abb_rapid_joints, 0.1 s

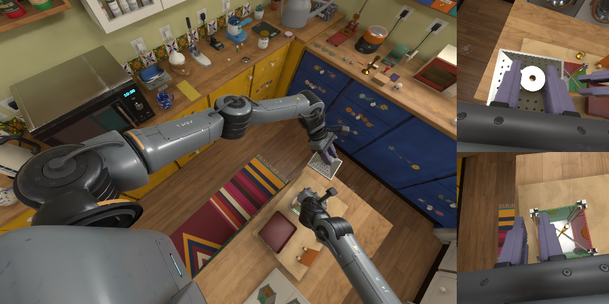R joints 66 23 -105 86 -23 -46 -66, 580 -33 207, 64 16 -75, 24 -97 0, 19. L joints 71 9 -82 29 -50 30 -146, 698 29 309, 18 -74 -64, -97 -24 0, 31. Torso joints 786. Base. Camera 195 50 958, 25 35 -90, 81 -58 0
T_ROB_R: MoveAbsJ [65.9,22.8,-105.4,86.0,-23.2,-45.8,-65.7], vmax, fine, tool0;
T_ROB_R: g_MoveTo 18.7;
T_ROB_L: MoveAbsJ [71.4,9.5,-81.6,28.7,-49.8,30.0,-145.6], vmax, fine, tool0;
T_ROB_L: g_MoveTo 31.1;
Set_torso [786.4];
Set_base [0.0,0.0,0.0];

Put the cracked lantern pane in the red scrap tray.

T_ROB_R: MoveAbsJ [64.5,21.4,-107.5,82.7,-19.2,-44.7,-67.3], vmax, fine, tool0;
T_ROB_R: g_MoveTo 22.8;
T_ROB_L: g_MoveTo 0.0;
Set_base [0.0,-0.1,0.0];
